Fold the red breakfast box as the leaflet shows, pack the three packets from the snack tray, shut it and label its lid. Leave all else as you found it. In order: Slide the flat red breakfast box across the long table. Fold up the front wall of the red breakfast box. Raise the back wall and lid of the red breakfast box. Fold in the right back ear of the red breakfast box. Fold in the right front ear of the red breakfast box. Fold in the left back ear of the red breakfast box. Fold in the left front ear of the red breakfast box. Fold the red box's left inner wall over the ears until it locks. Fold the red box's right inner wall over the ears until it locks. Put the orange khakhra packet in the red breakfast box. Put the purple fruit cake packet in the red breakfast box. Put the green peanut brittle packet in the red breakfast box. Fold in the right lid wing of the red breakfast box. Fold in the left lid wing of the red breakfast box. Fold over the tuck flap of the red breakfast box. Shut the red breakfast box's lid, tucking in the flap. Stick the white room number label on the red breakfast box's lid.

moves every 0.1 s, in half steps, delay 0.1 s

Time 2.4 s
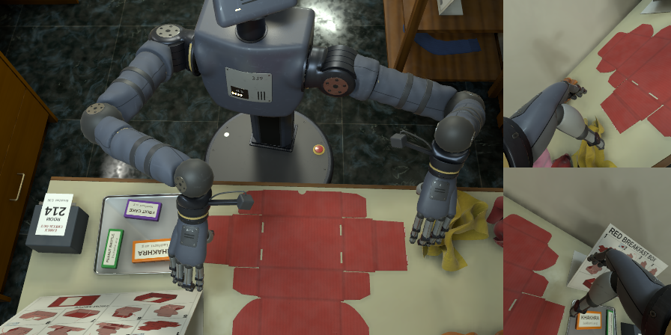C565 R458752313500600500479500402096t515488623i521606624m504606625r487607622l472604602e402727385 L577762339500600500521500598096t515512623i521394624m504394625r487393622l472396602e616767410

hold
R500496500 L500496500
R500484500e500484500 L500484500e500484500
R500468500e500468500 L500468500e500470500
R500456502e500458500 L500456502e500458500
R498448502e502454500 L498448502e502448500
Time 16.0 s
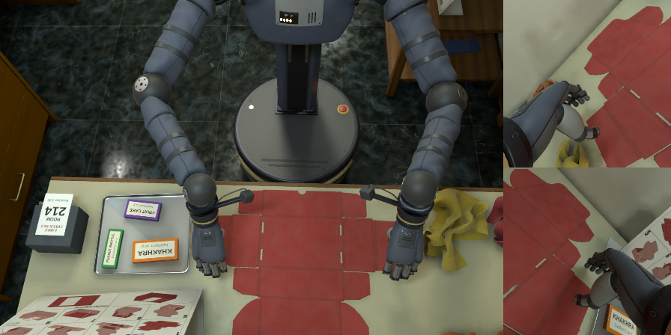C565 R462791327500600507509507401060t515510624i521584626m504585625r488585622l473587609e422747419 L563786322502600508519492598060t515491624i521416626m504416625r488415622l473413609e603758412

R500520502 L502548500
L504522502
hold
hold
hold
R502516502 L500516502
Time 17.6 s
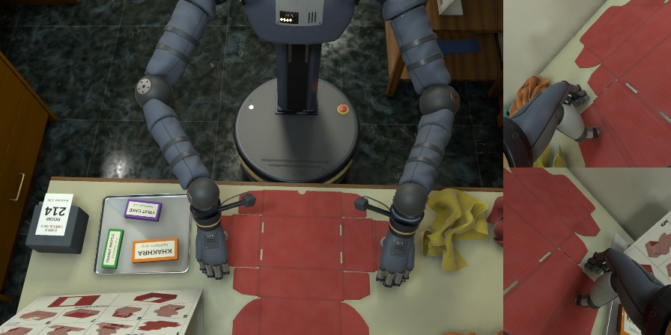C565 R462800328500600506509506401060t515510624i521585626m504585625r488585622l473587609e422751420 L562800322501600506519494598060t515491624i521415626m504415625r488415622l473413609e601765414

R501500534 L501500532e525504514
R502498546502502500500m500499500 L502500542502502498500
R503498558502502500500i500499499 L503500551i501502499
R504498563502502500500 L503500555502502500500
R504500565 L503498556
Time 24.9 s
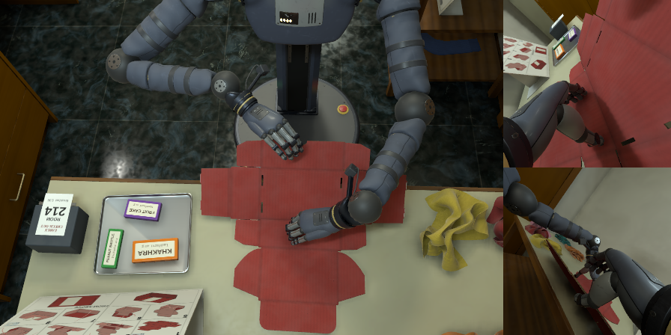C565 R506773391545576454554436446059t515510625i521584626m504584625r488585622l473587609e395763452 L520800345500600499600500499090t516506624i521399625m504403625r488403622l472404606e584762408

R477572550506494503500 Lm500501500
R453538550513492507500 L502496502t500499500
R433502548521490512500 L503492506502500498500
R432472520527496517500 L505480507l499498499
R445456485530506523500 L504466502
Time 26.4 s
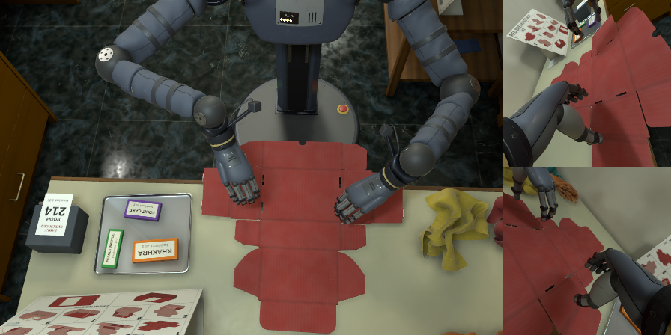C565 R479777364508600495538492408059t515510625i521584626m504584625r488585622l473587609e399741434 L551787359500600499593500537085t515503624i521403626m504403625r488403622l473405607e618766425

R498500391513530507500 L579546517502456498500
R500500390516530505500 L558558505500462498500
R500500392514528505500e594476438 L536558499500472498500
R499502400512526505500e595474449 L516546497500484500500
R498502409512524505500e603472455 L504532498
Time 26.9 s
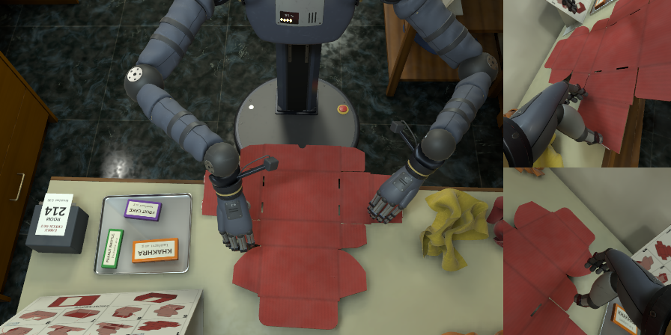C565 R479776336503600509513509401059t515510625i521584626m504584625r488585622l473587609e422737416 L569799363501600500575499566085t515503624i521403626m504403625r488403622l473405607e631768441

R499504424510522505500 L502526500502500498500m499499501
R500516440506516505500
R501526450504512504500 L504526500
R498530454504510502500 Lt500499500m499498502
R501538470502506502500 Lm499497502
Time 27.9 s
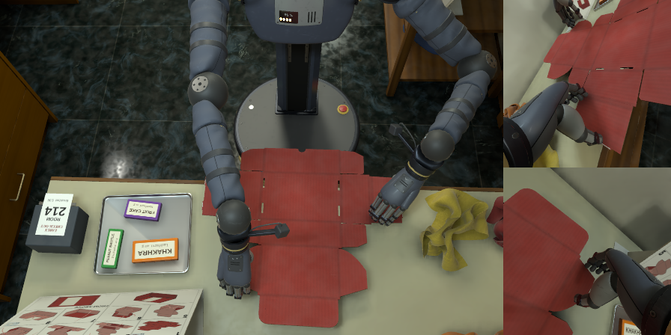C565 R478790315502598519491519402060t515510625i521585626m504584625r488585622l473587609e460734407 L569800362500600498573501568085t515504624i521403625m505405625r488403622l473405607e631769442

hold
Lm498495501
Ri501498500
Lm498494501
R502510496
R502520496502498500500i500498499 Lm497494501
R504526498502496500500i500497499
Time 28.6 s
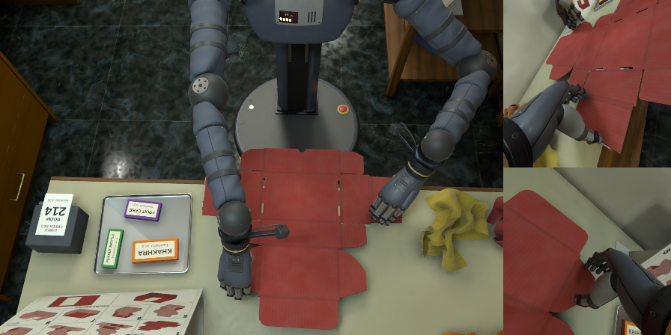C565 R478791315502598518491519402060t515510625i521585626m504584625r488585622l473587609e460735407 L569800362500600499573501568084t515503625i521403626m504404625r488403622l473405607e631769442

R506526501500496500500 Lt500499499
R506512505 Lm497493501
R505484511500498500500i501494501 Lt500498500m499498501
R507462515498498500500i501493501 Lt501492501i500504500m500500501
R506454517498498500500 Lt501494501i500503500
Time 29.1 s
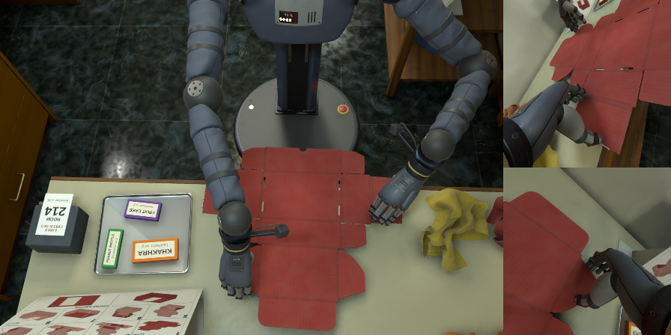C565 R478793316501598518493518402062t515510625i520588625m504585625r488585622l473587609e454738407 L569800362499600498573502568085t514504624i521403626m504405625r488403622l472405607e631769442

R506452517i501491500 Lt501495501i500501500m499500500
R508452519500498500500i502490500e461478504 Lt501496501
R510452521498498500500e459478506 Lt502497501i500499500m499499501
R510456527498498500500i502489500e457484510
R507458533498498500500i502489500e455488512 Lt502498501
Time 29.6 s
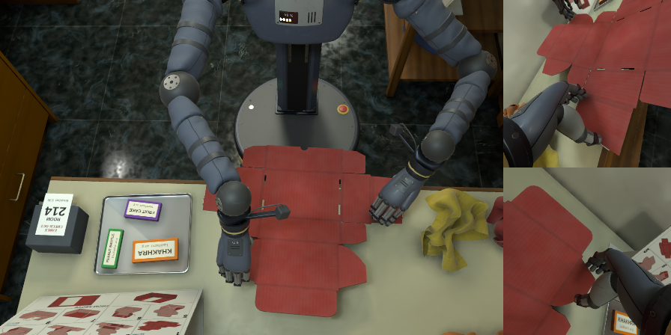C565 R478780321501599515493515401061t515509625i520587625m504584625r488585622l473587609e442734409 L569801362500600499573501568084t513504624i521406626m505405624r488403622l472404607e631769442

R503456536496498500500i500502500e448484515 Li500499500
R504454545494500499500i499506500
R505452557494500499500i499506500
R504454567494500499500 Li500498500
R505462573494500501500 Lt502499500
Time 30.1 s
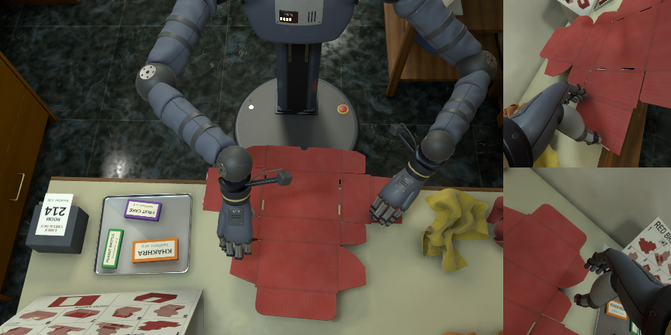C565 R480767334501600509494509401059t515509625i521583625m504584625r488585622l473587609e428730413 L569800362500600499573501568083t513503625i521405626m505404625r488403622l472404607e631768442

R507470579494500501500i500501500
R507478581494500499500 Lt502498500
R504488583494496499500e451494530
R502498585492490501500 Lt502499500
R500508584492482501500
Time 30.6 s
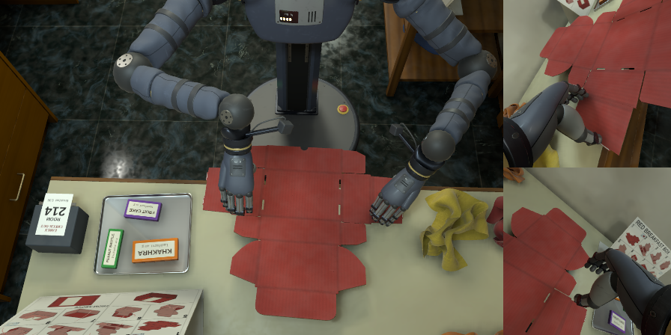C565 R481759356500600501495501400060t515509625i521584625m504584625r488585622l473587609e414728420 L569800362500600499573501568084t513503624i521405626m505404625r488403622l472404607e631768442

R498518582492472499500
R497528580492468499500
R495536578492466499500
R495546574492466497500
R496554568490466497500e445522569
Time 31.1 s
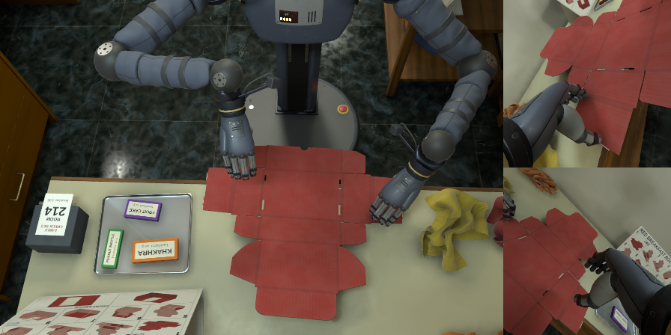C565 R480764379501600491519491402060t515509625i521584625m504584625r488585622l473587609e399733433 L569800362499600499573501568084t513503624i521405626m505404625r488403622l472404607e631769442

R495554556492468497500
R496548540494474497500
R499528516
R503492486502506500500
R506464456508520501500
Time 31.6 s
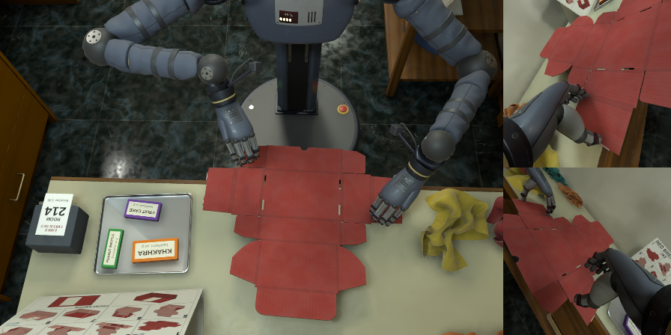C565 R479775393507599484542483411060t515509625i521584625m504584625r488585622l473587609e389738448 L569800362500600499573501568084t513503624i521405626m505404625r488403622l472404607e631769442

R508452436512530503500
R509450425512534503500
R510454417512534503500
R506462410512534503500e558470437
R507472406512534501500e559472443
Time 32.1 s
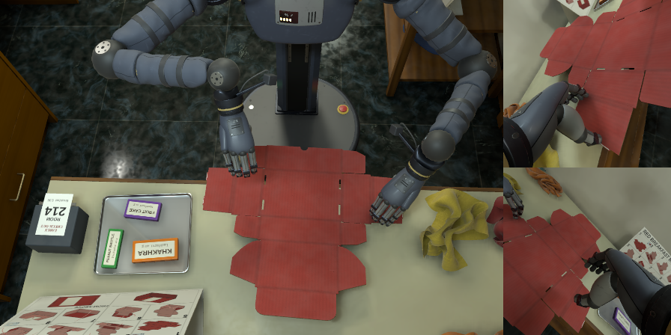C565 R480763377502600492517492402060t515509625i521584625m504584625r488585622l473587609e400733432 L569800362500600499573501568084t513503624i521405626m505404625r488403622l472404607e631769442

R505484406512530501500e561482449
R502496410510520501500e552490461
R500504418508512501500e541492472
R497506425
R496496433502500500500
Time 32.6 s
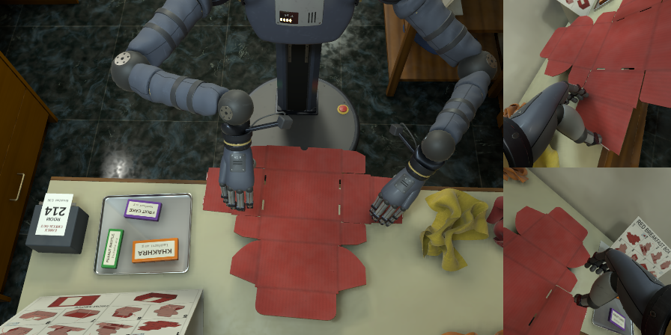C565 R481759354501600503494503400060t515509625i521584625m504584625r488585622l473587609e415728419 L569800362500600499573501568084t513504624i521405626m505404625r488403622l472404607e631769442

R493482443502496500500
R486470477498490500500 L500516502
R471466531490480499500 L498494502
R459468575484472499500 L480478502504508496500
R455474596482468498500e401506577 L443472505502520498500t500501500m499500500
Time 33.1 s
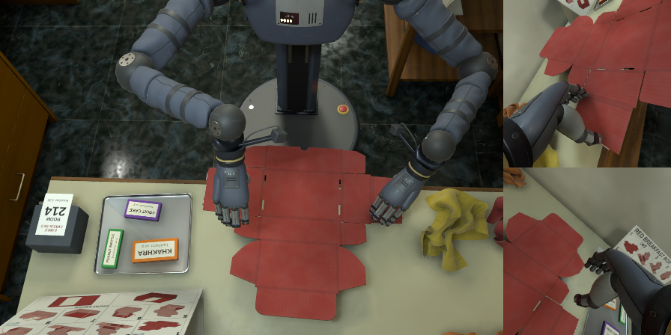C565 R478753347500600502502502400060t515509625i521584625m504584625r488585622l473587609e415726419 L569800362500600500573500568084t515503624i521404626m505403625r488403622l472404607e631769442

R467492601480462494500e406512588 L415480508500528500500
R491524598479456490500 L403494509500534500500
R509550595479452488500 L403500507500536500500
R518562592481450488500 L403500507500534500500
R520562590481450486500 L403498509500534500500t500499500
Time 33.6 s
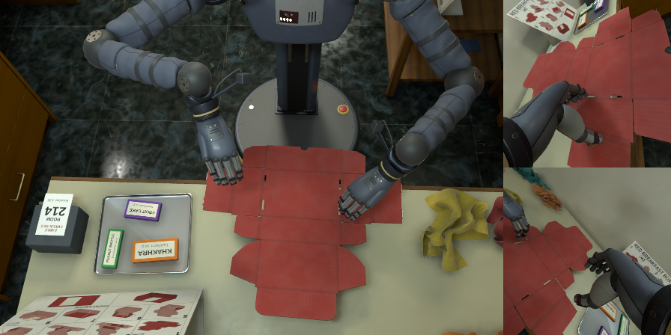C565 R472755372509598483537481409060t515509625i521584625m504584625r488585622l473587609e392732443 L548796364501600501588499547085t515504624i521404626m504404625r488403622l472404607e619770431

R520562590481450484500 L405500509500534500500
R522564588481452484500 L419510507500528502500
R529568583481458484500 L448528501500518502500
R535574574482468482500 L474540498498510502500
R542578562482480482500 L492540497
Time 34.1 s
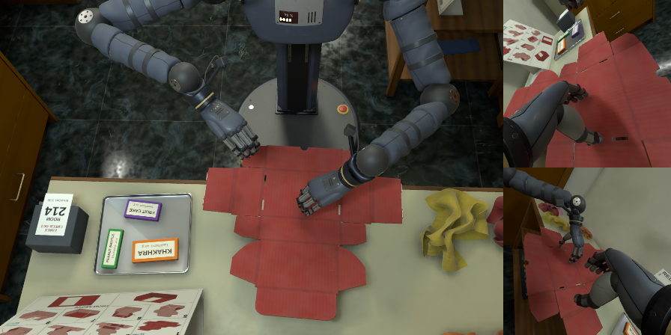C565 R479771395531591474568460439060t515509625i521584625m504584625r488585622l473587609e381738466 L526799366501600500598499521084t515503624i521404626m504403625r488403622l472404606e604772421

R548576551484488482500 L502536498m500498501
R545570534488496483500e515574515 L504536498i500499499m500496501
R542568520492502483500e522588522 Lt500499501
R542570506491510487500e537610532 L506536499504500496500m500494501
R541578488493520491500 Lt500498501
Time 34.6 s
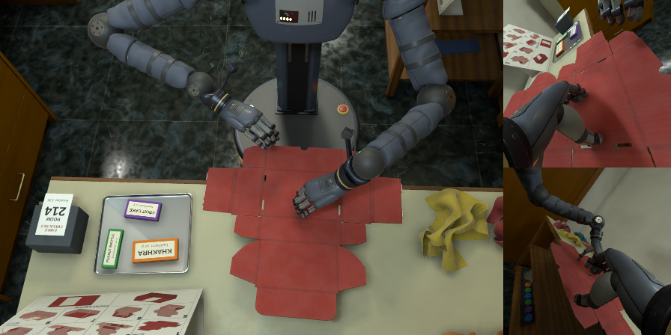C565 R492790408548580465565441452060t515509625i521584625m504584625r488585622l473587609e384755474 L524801365499600498598501520084t515505624i521404625m504407624r488403622l472404606e602773421

R533564471494520495500 Lm500492502
R524536458498512498500 Lm500491502
R514514461 Lt500498500m500491502
R506504478 Lm500490502
Lt499498500m499489502
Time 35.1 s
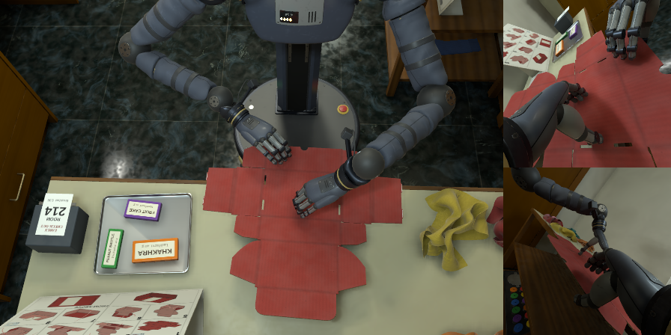C565 R499802401547576456556435447062t516508625i521584625m504584625r488585622l473587609e396777477 L524801365500600498598501519084t516504624i521403625m505407624r488403622l472404606e602773421

Rt498503500 Lm499489502
Rt497504499 Lt499498501m499488502
R501488490500502500500 Lt499498501
R505468486500504500500t497504500 Lm499487501
R506452480502504502500t497505500 Lt499498500
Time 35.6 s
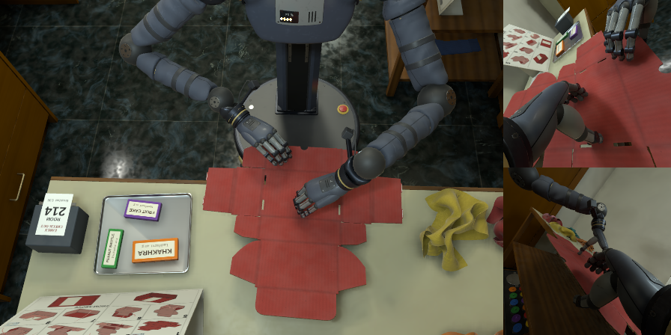C565 R500801401547576455555435447062t516507624i521584625m504584625r488585622l473587609e396777477 L524800365499600498598501520084t515503625i521403625m504406625r488403622l472404606e603774421

R504444474504502504500 Lm499486501
R503444464507500507500t497507500 Lm499485501
R502450454511500511500t498507500
R499462446513500515500t499507501 Lm499485500
R500474440515498515500 Lm499484500
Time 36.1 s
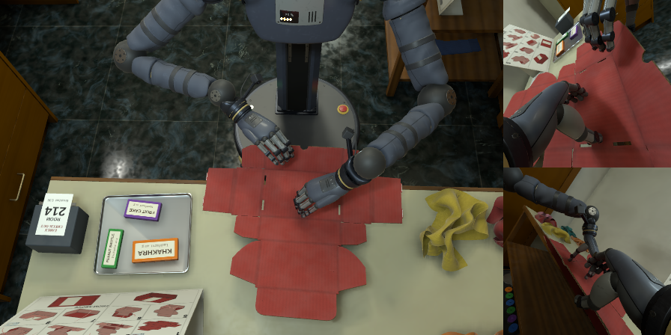C565 R501788394542580458556441443061t514508624i521584625m504584625r488585622l473587609e395771463 L524800365499600498598502520083t515502625i521403625m504405626r488403622l472404606e603774421

R498486438515498513500t499508500
R498496440513500511500t498509500 Lt499499500
R497506445509500511500
R496514451507500509500t497509500
R496518457505500507500 Lm500493499
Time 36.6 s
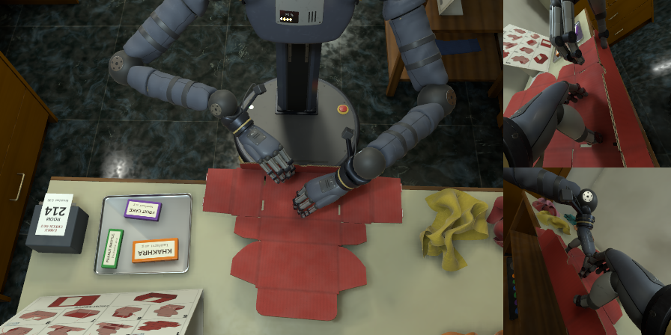C565 R500785381532589468562455436061t516508625i521584625m504584625r488585622l473587609e398761447 L524800365499600498598501520087t515503624i521403625m504398626r488403622l472404606e603774421

R498518462504498504500 Lm500496500
R497508484t496508499 Lm500498500
R501492516496500498500t495506499 Lm500501501
R500484544491500491500t496504499 Lm500503501
R500488560487500487500t497501499 Lt498498501m500504502
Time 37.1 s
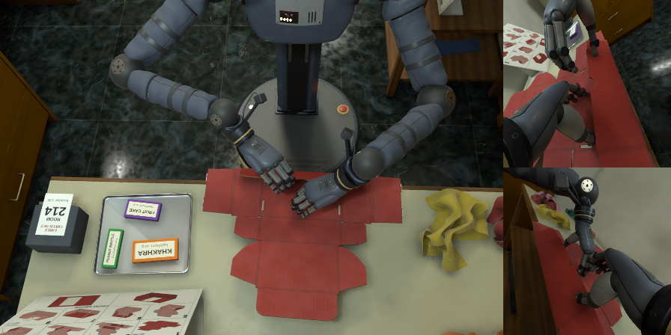C565 R500786378530590470564457436055t514514624i521584625m504584625r488585622l473587609e399760445 L524801365500600498598501520090t515504624i521403625m504394624r488403622l472404606e602773421

R500502564485500487500t499499500 Lm501506502
R500518562485500487500t500497500 Lt498497501m501507502
R500520542489498489500t501496500 Lm501509502
R503510516t502495500e494506524 Lt498496500m501510501
Lt498495500m501511501
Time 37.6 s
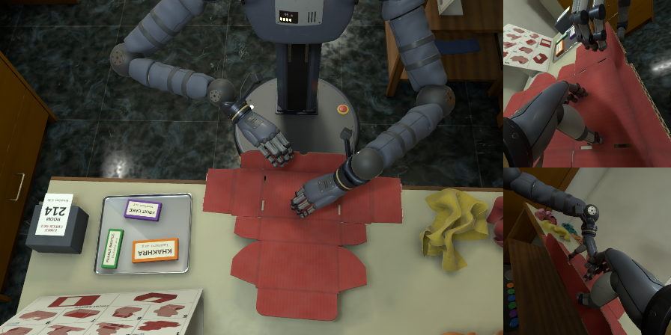C565 R500786394540582459558442442056t513514624i521584625m504584625r488585622l473587609e394769461 L523801365499600498598501520091t515505624i521403625m503396625r488403622l472404606e602774421

Rt502497501 Lm501512502
R500504496 Lt498493501m501513502
Lm501515502
Lt498492501m501516502
R501506492 Li500500501m501517502
Lt498491502m501518502
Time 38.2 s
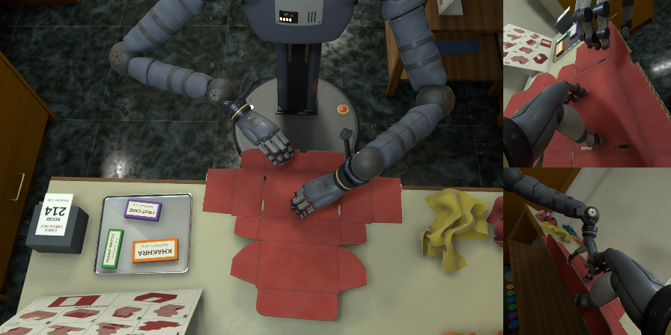C565 R500786394541581458558442443060t515509625i521584625m504584625r488585622l473587609e394768462 L523801365499600498598501520091t515506624i521403625m503397624r488403622l472404606e602774421

R503504492 Lt498490502m502519502
Lt498489502m502520502
Li500500499m501519501
Lt498488502m501518501
R496494498506502503500 L512520501t498488501m501518500
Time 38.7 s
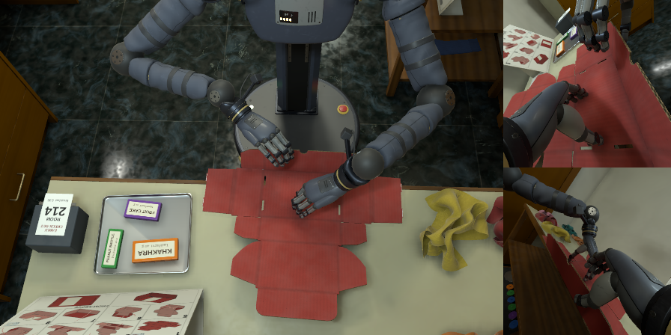C565 R500787393541581459558442443060t515509625i521584625m504584625r488585622l473587609e394768461 L523801365498600498598502520088t515506624i521403626m504402625r488403622l472404606e602774421

R488482501509504509500 L514496499504498496500t498488501
R482474500513506511500 L538480498504486496500t499490501
R480472498515508513500 L569464496502468498500t500499500m499500501
R477470492517510514500 L591462496500458500500t501507499m499488500
R472470481519510516500 L599468495500452500500t502509499m499486500
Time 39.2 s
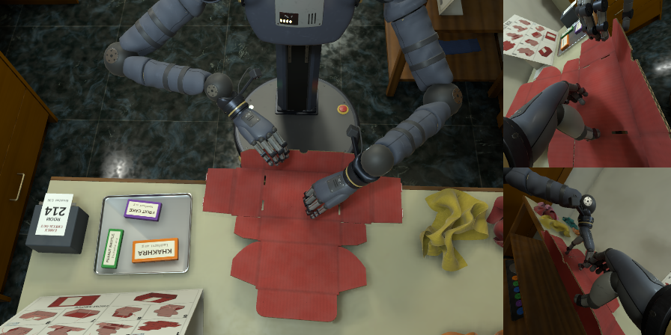C565 R496782393533588465559452435060t515509625i521584625m504584625r488585622l473587609e392762457 L532796365500600500595499531068t513494625i521403625m505418626r488403622l472404606e608772423

R469474467519510514500 L587480490502448498500m499489499
R468480457517512512500 L568490486502446498500
R468486451517512510500 L549496486504446496500m500498500
R471490447515512507500 L541498486504444496500
R473492443513512507500 L538502483504444496500
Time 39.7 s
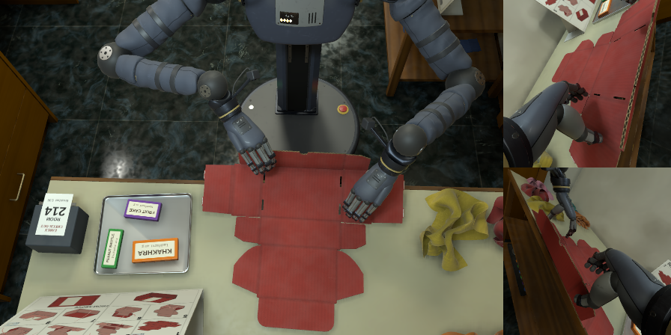C565 R488776385519596478556471423060t515509625i521584625m504584625r488585622l473587609e393753448 L553791362501600502569498572084t515503624i521403625m504403625r488403622l472404606e621769431

R475494443513514507500 L538502483504446496500
R479494442513514507500 L536508485502450496500
R481496440511514507500e524482462 L529518487502456498500
R483498440511514507500 L519530490502472498500
R488498439512516505500 L507538495502488498500
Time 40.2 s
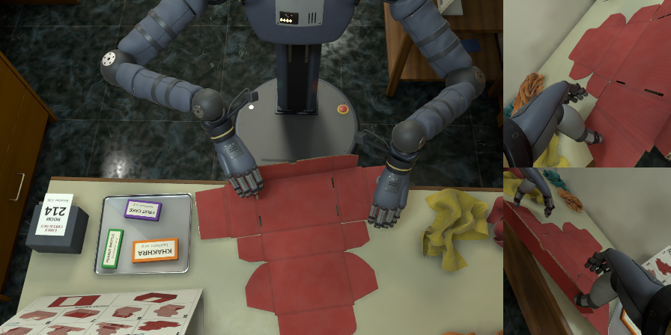C565 R481775369511599489547485413060t515509625i521584625m504584625r488585622l473587609e398749439 L562793358501600506527494596085t515503624i521403625m504403625r488403622l472404606e622770433

R494500437510516505500 L502534504
R498502438508516505500 L501522516e513504515
R502504438506518505500 L504510526498498500500e518500518
R504504438506518503500 L503502530500494500500
R502504440508518503500 L502488518500494500500
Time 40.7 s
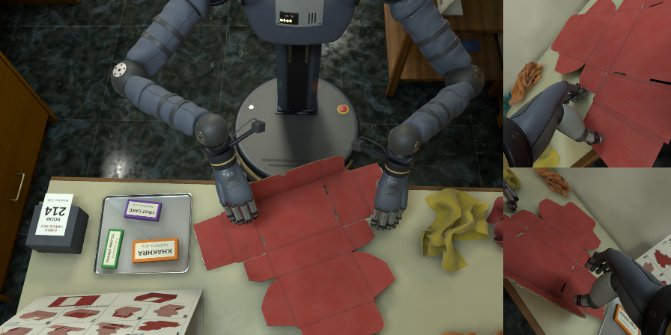C565 R479775353505600497534496406060t515509625i521584625m504584625r488585622l473587609e408747428 L564800360502600507521493597085t515503624i521403625m504403625r488403622l472404606e623772436

R500504438508518503500 L500472502
R502506438506516505500 L502474498500510500500
R504506438506516505500 L508492503498526502500
R504504438506518503500 L514504505496538502500
R504502438506518503500 L513508507496544502500
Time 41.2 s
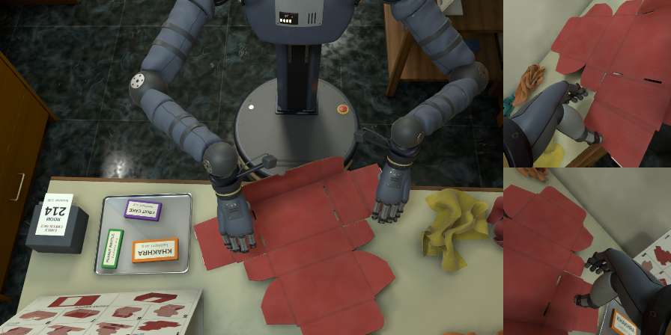C565 R479776336502600504518504402060t515509625i521584625m504584625r488585622l473587609e422744418 L565796363502600506527494596085t515503624i521403625m504403625r488403622l472404606e626770437

R502504440506516505500 L513508507498548504500
R502506440506516505500 L513508507498548504500
R501504446506516503500 L512512505496540502500
R502502454504512502500 L510520505496530502500
R501502462502510502500 L506526505498518502500
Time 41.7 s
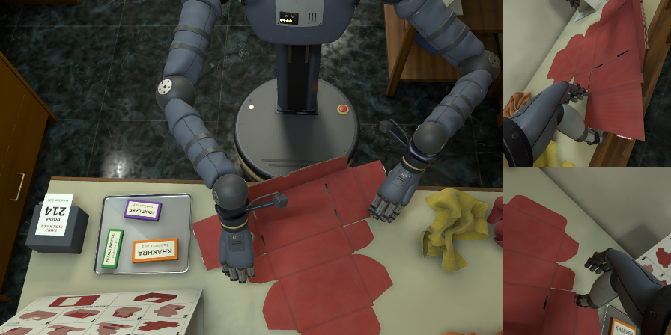C565 R480778320501599511502511401060t515509625i521584625m504584625r488585622l473587609e441738409 L568798364501600502564498577085t515503624i521403625m504403625r488403622l472404606e632767442

R501502468502510502500 L502528502
R500502478 L502526500i500502501
R501502488500502500500
R499504494
L500522500
